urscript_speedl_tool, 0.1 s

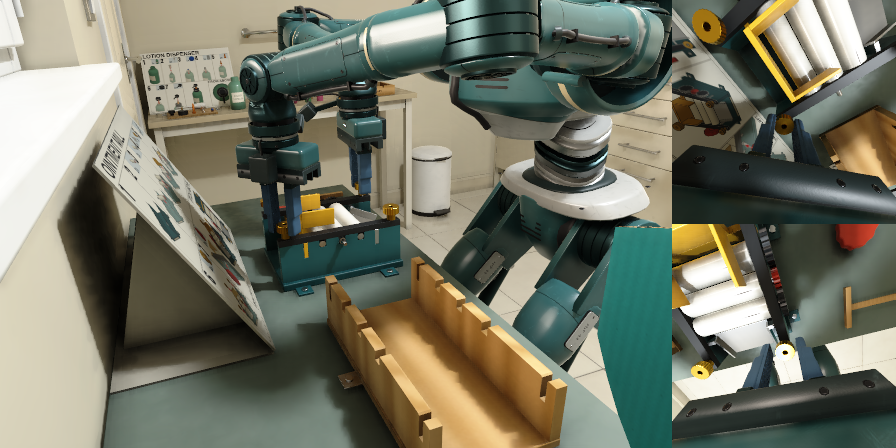R 28 278 848, 0 100 0, -27 0 96, 33. L -92 279 677, 0 100 0, 88 0 -48, 24. Base. Camera 384, -2 38 92, 100 6 0

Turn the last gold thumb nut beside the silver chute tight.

speedl(in_tool([-0.009, -0.004, -0.004, -0.01, 0.01, -2.09]), a=5) # right
rq_move(179) # right
speedl(in_tool([0.001, -0.001, 0.000, -0.06, -0.05, 2.14]), a=5) # left
rq_move(254) # left
set_base([0.000, 0.000, 0.00])
